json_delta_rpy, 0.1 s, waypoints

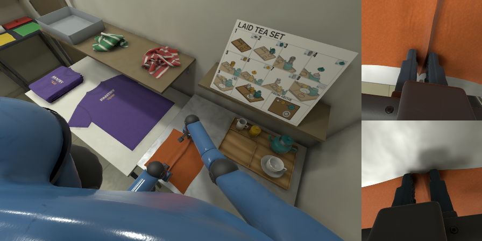R 517 96 14, 7 -2 -100, -27 -96 0, 24. L 256 167 15, 18 -5 -98, -27 -96 0, 16. Base. Head 19 57. Camera 93 21 884, 51 18 -84, 32 -95 0

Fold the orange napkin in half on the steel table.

{"right": {"position": {"x": 0.4, "y": -0.3, "z": -4.2}, "rotation": {"roll": 0.1, "pitch": -0.5, "yaw": 0.0}, "grip": 0.15}, "left": {"position": {"x": -0.1, "y": 1.2, "z": -4.1}, "rotation": {"roll": 0.2, "pitch": -0.1, "yaw": 0.0}, "grip": 0.14}, "base": {"forward": -0.1, "left": 0.0, "turn_left": 0.0}, "head": {"pan": -0.1, "tilt": 0.0}}
